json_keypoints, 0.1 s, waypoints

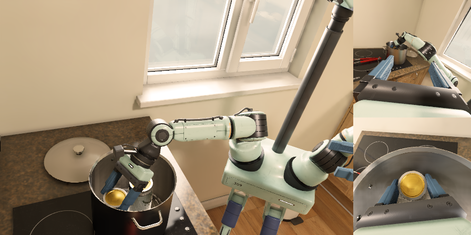R 533 -437 138, 59 -27 -77, -41 -91 0, 69. L 282 88 329, 12 -99 -7, -99 -12 7, 94. Camera 1008 -166 811, -79 -22 -57, -36 92 13
{"right": {"points": [462.8, -404.8, 230.2, 551.4, -396.5, 138.3, 514.7, -477.3, 138.5]}, "left": {"points": [267.9, 207.1, 337.8, 225.3, 81.4, 333.3, 338.2, 95.1, 325.6]}}

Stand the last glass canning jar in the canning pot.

{"right": {"points": [462.5, -404.7, 228.7, 548.9, -400.7, 136.6, 516.2, -472.6, 136.7]}, "left": {"points": [267.8, 207.3, 337.7, 225.3, 81.5, 333.2, 338.2, 95.3, 325.5]}}
